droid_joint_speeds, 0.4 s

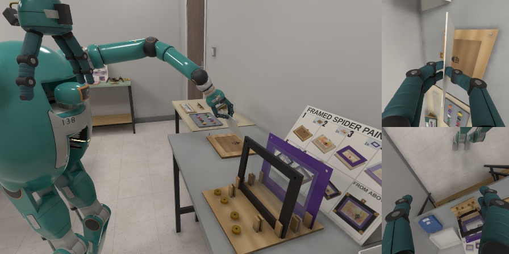R joints 96 81 -47 107 115 -116 -33, 370 -286 1195, 0 0 -100, 0 100 0, 126, tips 0 -75 146, 12 74 147, -12 74 147. L joints 101 54 -112 72 -107 46 -102, 690 334 942, 56 23 -80, -72 -33 -61, 0, tips 0 7 144, 12 -7 147, -12 -7 146. Torso joints 483. Base. Camera 692 -643 1264, -17 91 -37, 98 18 -1

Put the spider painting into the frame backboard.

[0.00, 0.00, 0.00, 0.00, 0.00, 0.00, 0.00, 0.00, 0.000, 0.000, 0.000, 0.000, 0.000, 0.000, 0.000, 0.000, 0.000, -0.21, -0.09, 0.11, -0.57, 0.35, -0.13, -0.60, 1.00, 0.000, 0.000, 0.000, 0.000, 0.003, 0.000, 0.000, 0.000, 0.000, 0.000, 0.000, 0.000, 0.000]
